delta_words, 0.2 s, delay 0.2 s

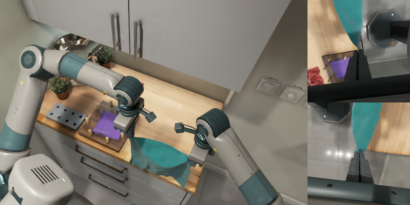R 191 778 331, 0 100 0, 43 0 90, 2. L -42 778 436, 0 100 0, -43 0 -90, 2. Base. Camera 1092, 5 79 61, 100 -6 0

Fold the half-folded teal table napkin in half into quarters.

R down 56 near 7 open 2 L left 7 down 56 near 5 tipaway 0 open 1 B500500500
